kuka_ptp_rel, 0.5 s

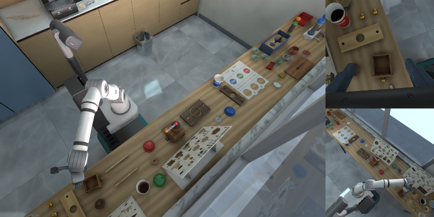R joints 130 24 70 -23 76 -112, -394 -415 255, -41 10 -90, 24 97 -1, 94. Torso joints 301. Base. Camera -147 -802 1212, 32 39 -87, 78 -62 1

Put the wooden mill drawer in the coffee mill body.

PTP_REL {A1 -0.25, A2 0.72, A3 12.05, A4 -1.90, A5 -11.77, A6 5.33}
